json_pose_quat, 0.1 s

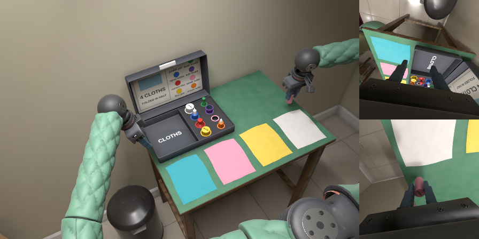R 653 -104 68, 14 1 -99, -12 99 0, 24. L 580 553 155, 4 -34 -94, 99 12 0, 59. Camera -104 559 959, 66 -14 -73, -30 -95 -9
{"right": {"position": [0.653, -0.104, 0.068], "rotation": [0.069, -0.061, 0.996, 0.003], "gripper": 0.024}, "left": {"position": [0.580, 0.553, 0.155], "rotation": [0.131, 0.653, 0.737, -0.116], "gripper": 0.059}}

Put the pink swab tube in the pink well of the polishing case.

{"right": {"position": [0.653, -0.100, 0.104], "rotation": [0.070, -0.061, 0.996, 0.003], "gripper": 0.021}, "left": {"position": [0.579, 0.553, 0.155]}}
